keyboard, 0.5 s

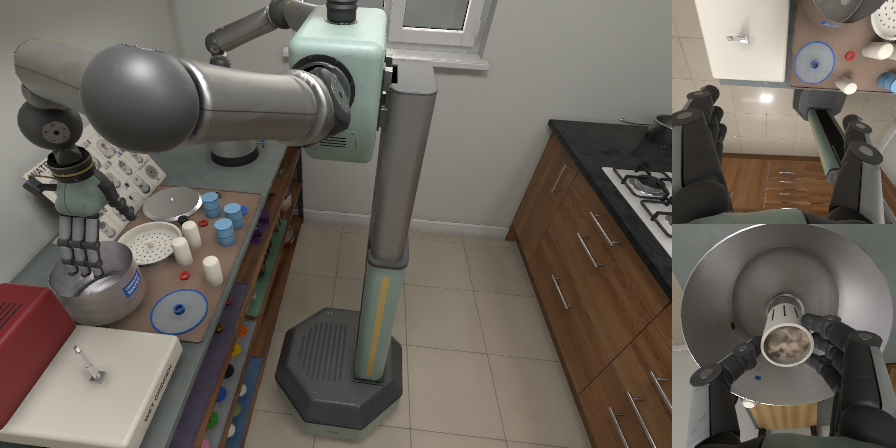R -412 731 1459, 1 100 0, -99 1 15, 47, tips 0 -30 144, 23 26 145, 0 35 147, -23 26 145. L -407 502 515, 0 100 0, 12 0 99, 126, tips 0 76 145, 23 -74 147, 0 -74 147, -23 -74 147. Base. Camera 1723, 2 66 75, 100 -3 0

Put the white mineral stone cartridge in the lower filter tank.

R> d2 f32 w1 k1 j2 x15
